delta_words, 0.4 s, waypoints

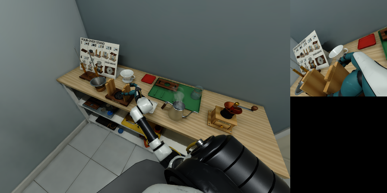R -113 508 548, -87 28 42, 43 -1 90, 79, tips 14 -1 124, 23 92 125, 6 93 125, -10 43 56, -22 42 51. Base. Head -35 44. Camera 630, 2 73 69, 100 -3 0

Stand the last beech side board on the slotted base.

R right 3 down 4 tipleft 2 close 13t499500500i500499500m500499500r500500500l501499501 B500500500 E501500
